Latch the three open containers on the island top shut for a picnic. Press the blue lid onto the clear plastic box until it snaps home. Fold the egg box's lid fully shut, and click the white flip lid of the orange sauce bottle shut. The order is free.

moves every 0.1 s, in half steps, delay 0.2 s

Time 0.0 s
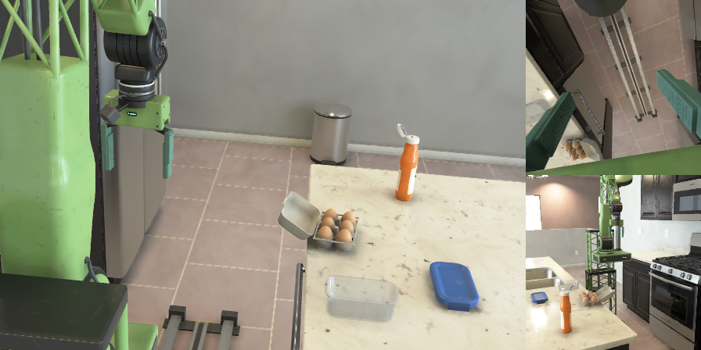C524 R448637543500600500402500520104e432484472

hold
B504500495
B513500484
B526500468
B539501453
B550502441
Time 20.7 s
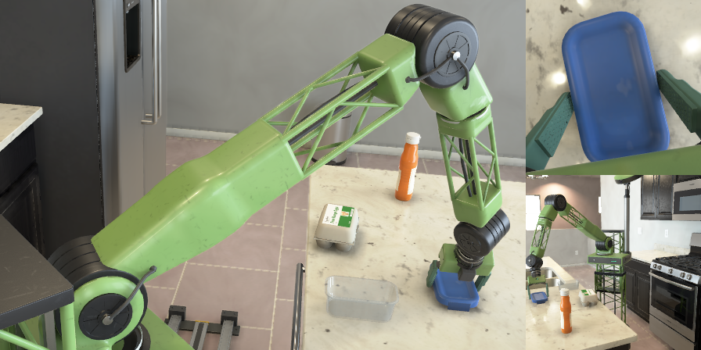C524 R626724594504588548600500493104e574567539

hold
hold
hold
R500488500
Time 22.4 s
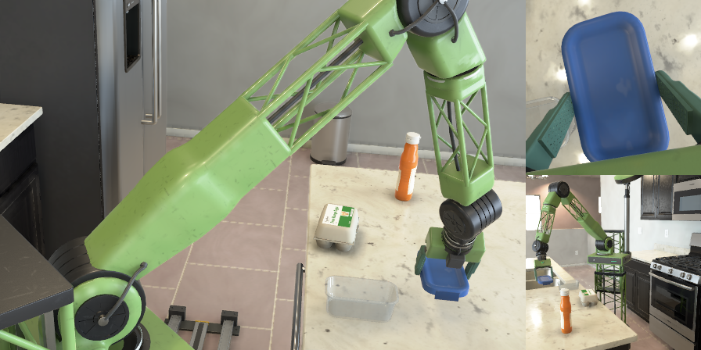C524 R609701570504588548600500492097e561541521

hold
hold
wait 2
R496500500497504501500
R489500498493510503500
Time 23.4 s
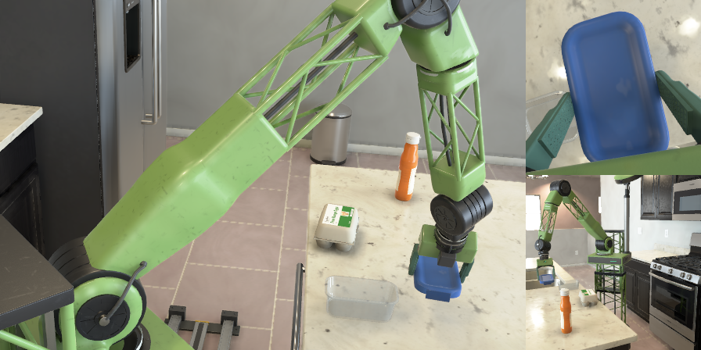C524 R604701569508592538596503473097e557538524

R454500495480548502500
R453500497480552497500
R462498498486542496500
R479498499492522498500
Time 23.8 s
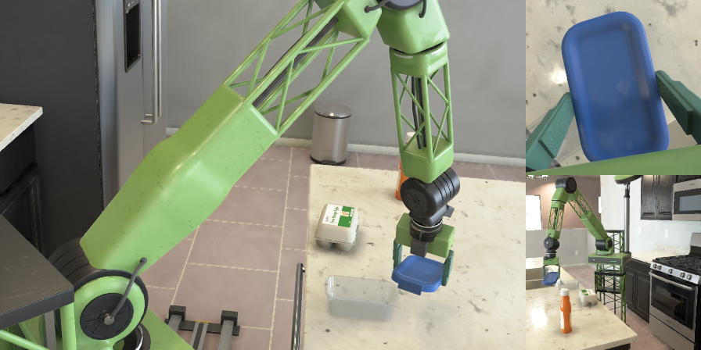C524 R595701568517596522583498444097e547533533

R490502496497510498500
R492500498498508499500
R491500499498508499500
R492500498497506498500
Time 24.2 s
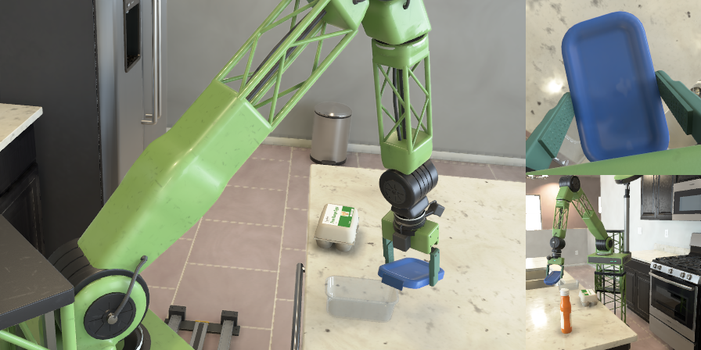C524 R592701567521597515575494434097e543531536

R493500500497506498500
R493498503499508497500
R495500501499508497500
R494500499499508497500
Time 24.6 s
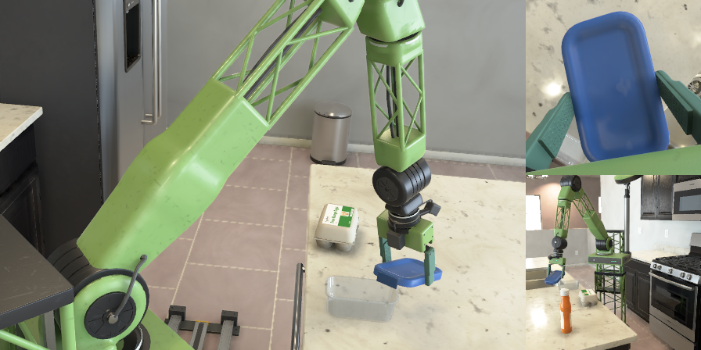C524 R590700567523597512571492430097e542531538

R491500499499508497500
R491500499499508497500
R491500499499506497500
R492500498499506497500
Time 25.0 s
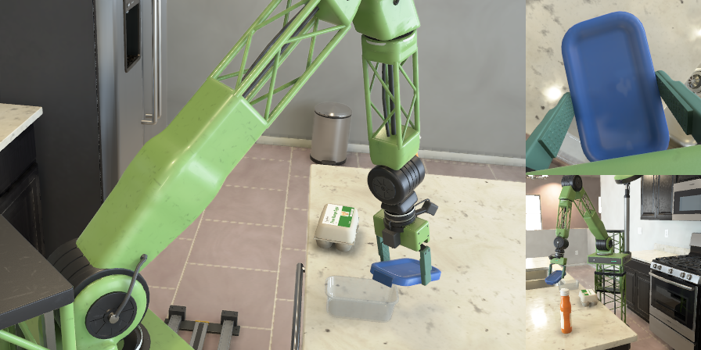C524 R589700567525596510566490426097e540531539

R491500499498510496500
R479498499498522492500
R468496499497534486500
R461494499496538484500
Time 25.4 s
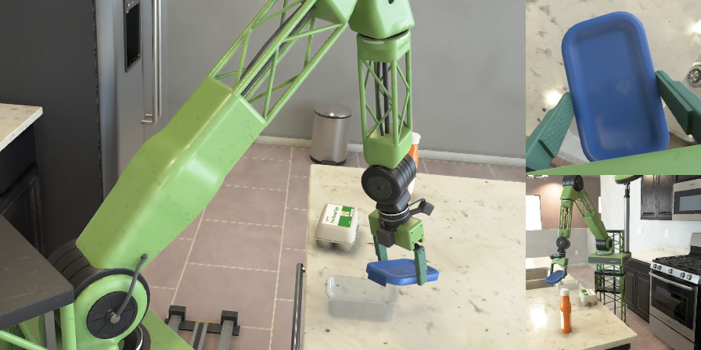C524 R586700567529596506559488420097e538530542

R461496499500538481500
R461496499503538480500
R461494499506536478500
R461494502510534476500
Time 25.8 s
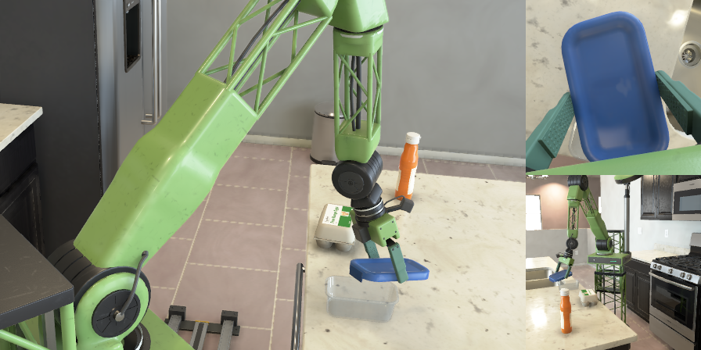C524 R578699567542591497532482407097e530529550

R458494503513534475500
R457494504517532475500
R457492504521530473500
R465502504519524476500
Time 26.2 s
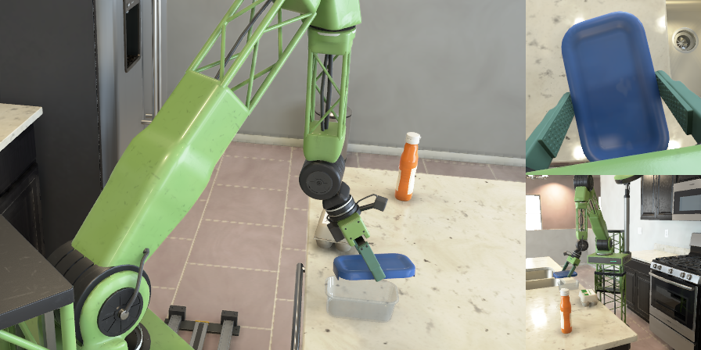C524 R569698567556583493505488401097e523531560

R476520504514516485500
R490534501507508493500
R497536501
R498532499
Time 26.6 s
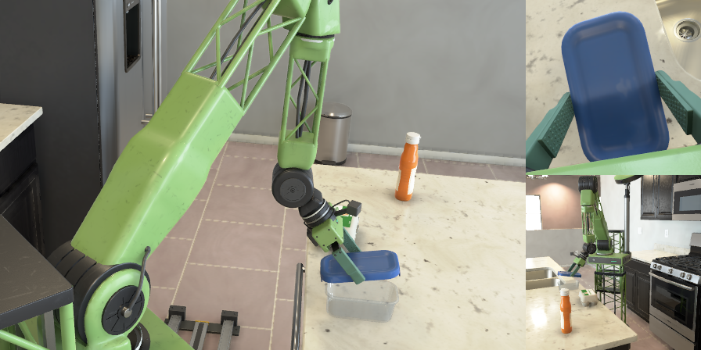C524 R564701568565576494491500400097e521537570

R501528498
R504522498
R507514500
R512508500
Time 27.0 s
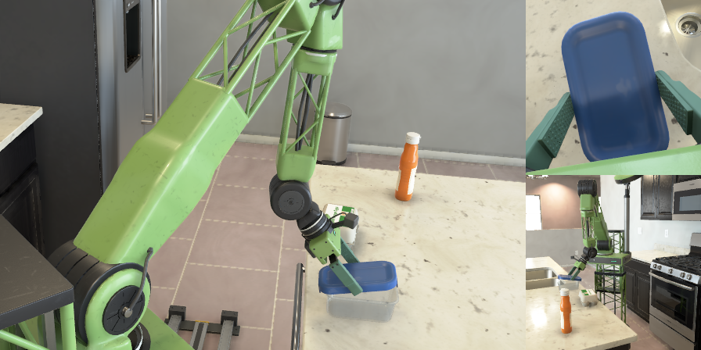C524 R564707568565576494491500400097e525543574

R515504498
R515504498501500503500
R513504498
R512508500501500505500
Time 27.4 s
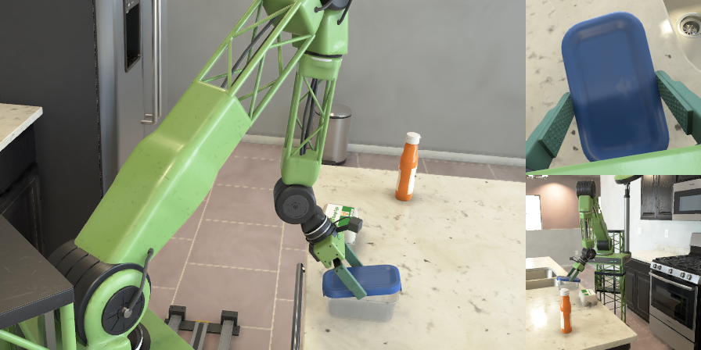C524 R567708567564576494491500400097e528544573

R509512501501500510500
R508512498502500513500
R505510499502500515500
R504510500502500515500
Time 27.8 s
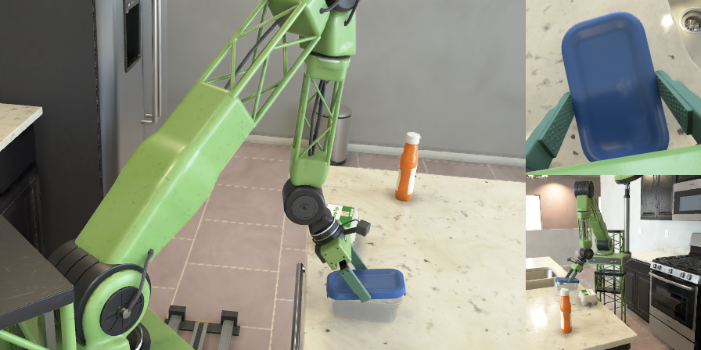C524 R569711567559580494491500400097e531544570

R505510499502500513500
R503510499502500513500
R503510499503500511500
R503506499502500508500
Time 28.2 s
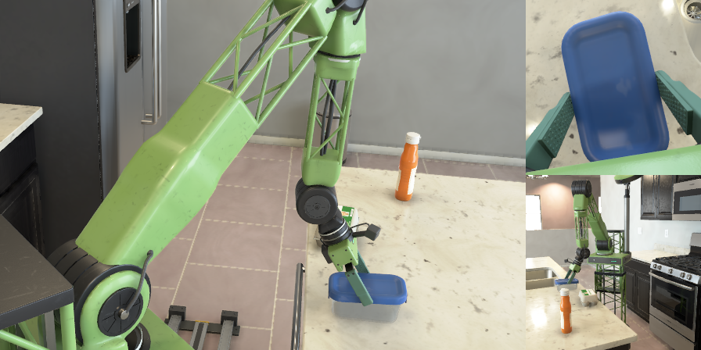C524 R570713567551586495491500400097e533543566

hold
hold
hold
hold
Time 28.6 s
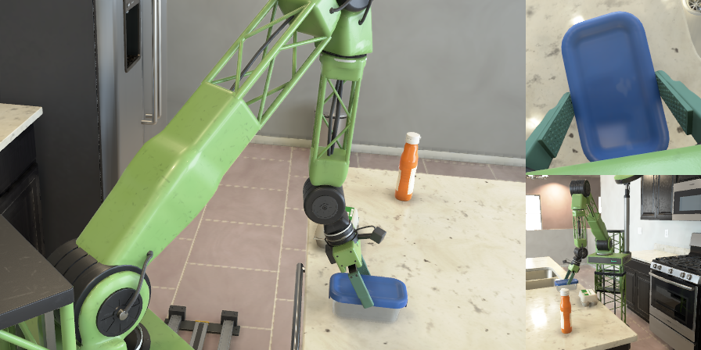C524 R570714567548588496491500400097e535543564

R500502500
R500508500
R499514502
R500520500
R500524500
R500524500
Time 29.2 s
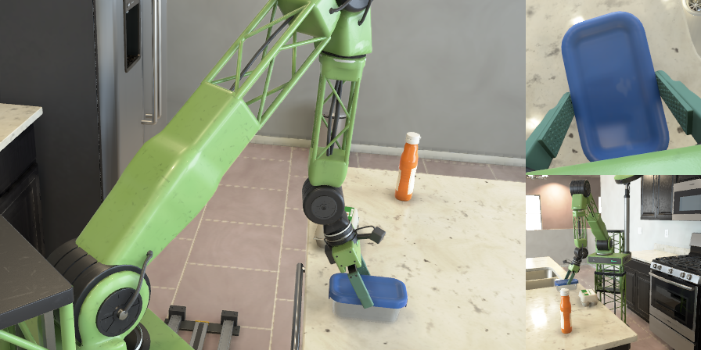C524 R570714567549587496491500400097e535543565

hold
hold
R500514500
R500504500500500504510
R500502500
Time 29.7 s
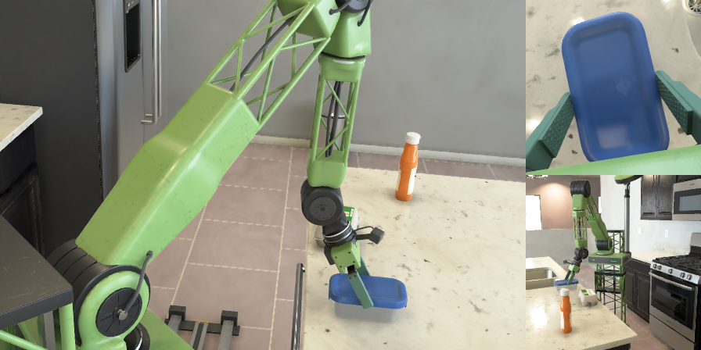C524 R570714567549587496491500400097e535543565

hold
R500498500500500500500
R499496502
R497488501
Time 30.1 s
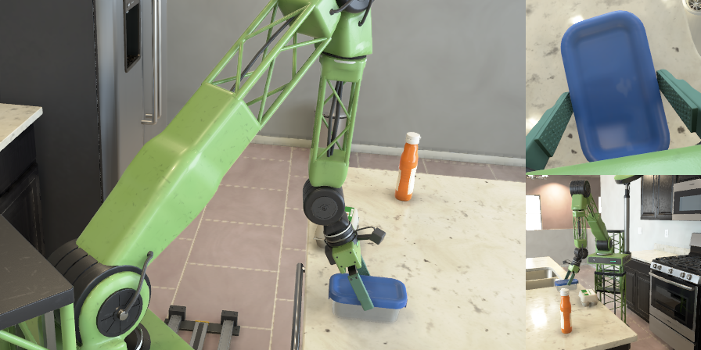C524 R570714567548588496491500400104e535543565

R496476500
R490454501
R485432502
R480412502
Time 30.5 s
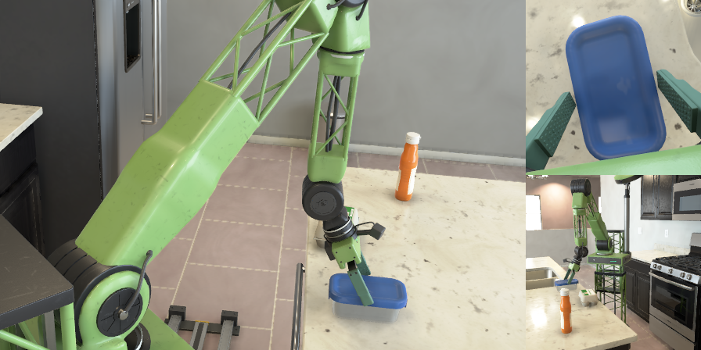C524 R569709567548588496491500400104e531538562

R476404502
R476410502
R477422503
R485446502
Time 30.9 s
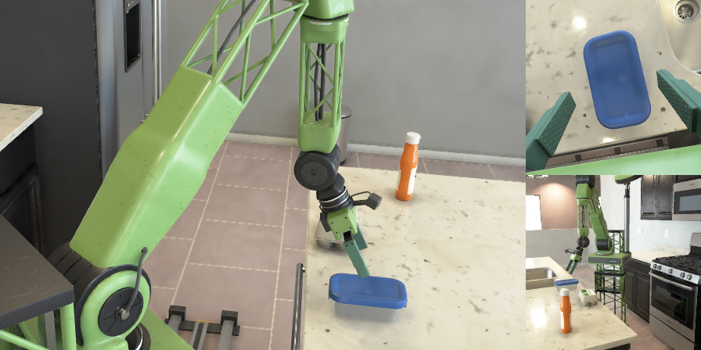C524 R564689568548588496491500400104e516521551

R492468502
R497486501
hold
hold
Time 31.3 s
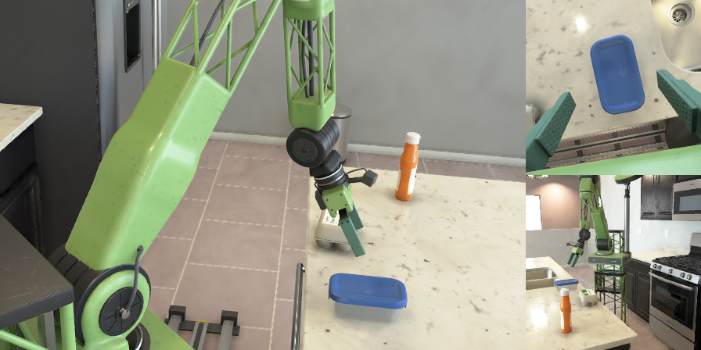C524 R562681568548588496491500400104e509515546

hold
hold
hold
hold
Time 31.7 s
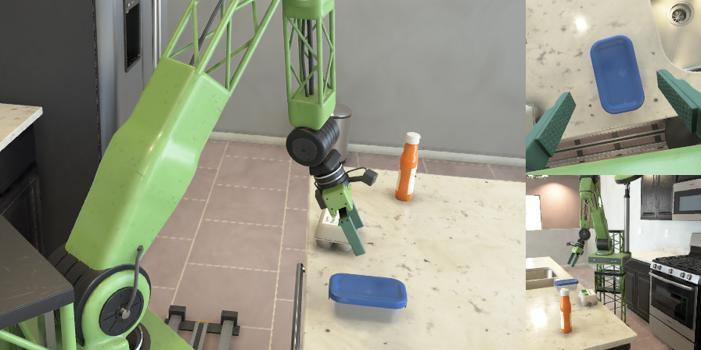C524 R562681568548588496491500400104e509515546

hold
hold
hold
hold
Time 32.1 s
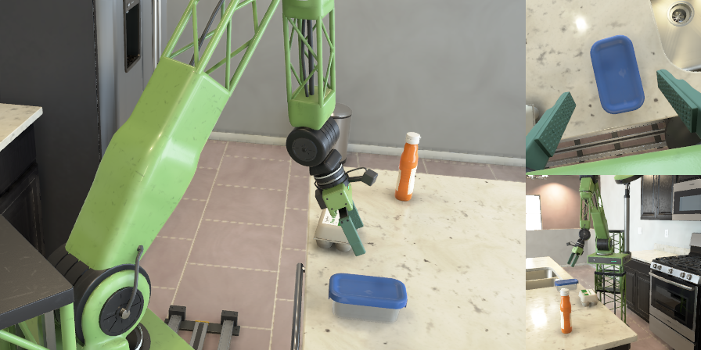C524 R562681568548588496491500400104e509515546

done
